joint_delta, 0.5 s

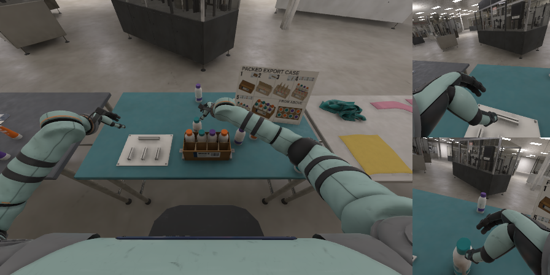R joints 52 23 -52 82 43 -63 104, 571 23 164, 11 56 -82, 98 -18 1, 44, tips 12 11 105, 20 68 106, 5 67 106. L joints 4 58 0 126 59 -84 111, 447 350 242, 39 -43 -82, -74 -67 0, 44, tips 13 -11 105, 20 -67 105, 5 -68 105. Torso joints 407. Base. Head 0 53. Camera 71 1 650, 59 0 -81, 0 -100 0

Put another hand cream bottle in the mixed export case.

R494441482410446567483488t500506500i500492500m500494500 L500500500501500499501501t500500500i500500500m500500500 B500500500
